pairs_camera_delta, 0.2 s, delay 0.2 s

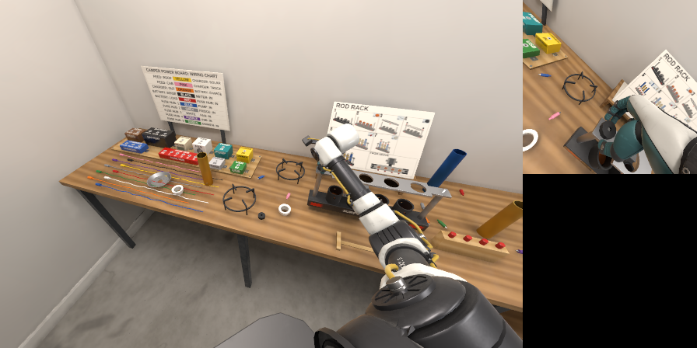R 244 -29 797, 1 75 66, 13 -66 74, 37, tips 15 21 124, 24 73 125, 6 73 126, -10 40 62, -21 39 56. Base. Head -28 42. Camera 763, 0 -74 -67

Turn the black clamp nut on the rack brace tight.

position x=+1 y=-1 z=-1 rotation rx=-0.3 ry=-33.4 rz=-28.7 grip=+1 thumb thumb_x=+0 thumb_y=+0 thumb_z=+0 index index_x=+0 index_y=+0 index_z=+0 middle middle_x=+0 middle_y=+0 middle_z=+0 ring ring_x=+0 ring_y=+0 ring_z=+3 little little_x=+0 little_y=+0 little_z=+2 | base forward=+0 left=+0 turn_left=+0.0
